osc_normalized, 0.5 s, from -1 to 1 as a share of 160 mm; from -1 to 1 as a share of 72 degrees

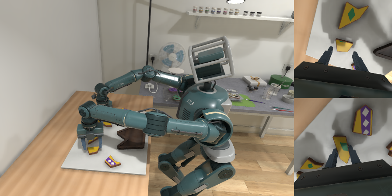R 587 -14 32, 0 0 -100, -48 -88 0, 35. L 598 214 54, 0 0 -100, -98 -19 0, 61. Base. Camera 383 867 695, -4 -87 -49, -100 2 6

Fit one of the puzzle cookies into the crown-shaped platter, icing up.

[-0.258, 0.180, 0.184, 0.000, 0.000, -0.050, 0.44, 0.000, 0.000, 0.000, 0.000, 0.000, 0.000, -0.11, 0.000, 0.000, 0.000]
